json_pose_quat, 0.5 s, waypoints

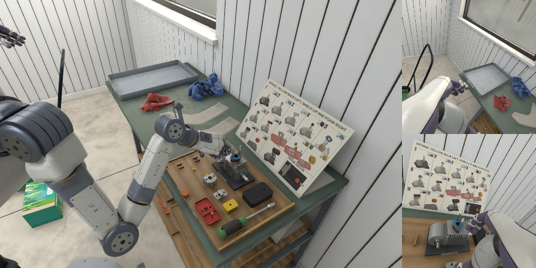R 376 -534 168, 31 -9 -95, 25 -95 17, 65, tips 15 4 125, 23 84 126, 6 83 125, -10 40 66, -22 39 59. L 518 273 437, 25 -73 -64, -91 -41 11, 96, tips 15 12 123, 21 -106 124, 4 -106 125, -13 -107 122, -28 -104 102. Camera -219 -630 739, 75 18 -63, 23 -97 0
{"right": {"position": [0.376, -0.534, 0.168], "rotation": [0.066, 0.977, 0.139, 0.150], "gripper": 0.065, "thumb": [0.015, 0.004, 0.125], "index": [0.023, 0.084, 0.126], "middle": [0.006, 0.083, 0.125], "ring": [-0.010, 0.040, 0.066], "little": [-0.022, 0.039, 0.059]}, "left": {"position": [0.518, 0.273, 0.437], "rotation": [0.269, 0.773, -0.473, 0.328], "gripper": 0.096, "thumb": [0.015, 0.012, 0.123], "index": [0.021, -0.106, 0.124], "middle": [0.004, -0.106, 0.125], "ring": [-0.013, -0.107, 0.122], "little": [-0.028, -0.104, 0.102]}}

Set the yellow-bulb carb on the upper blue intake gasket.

{"right": {"position": [0.366, -0.521, 0.083], "rotation": [0.080, 0.930, 0.355, 0.041], "gripper": 0.052, "thumb": [0.015, 0.013, 0.124], "index": [0.023, 0.081, 0.125], "middle": [0.006, 0.080, 0.125], "ring": [-0.010, 0.039, 0.066], "little": [-0.021, 0.039, 0.059]}, "left": {"rotation": [0.268, 0.773, -0.472, 0.327]}}
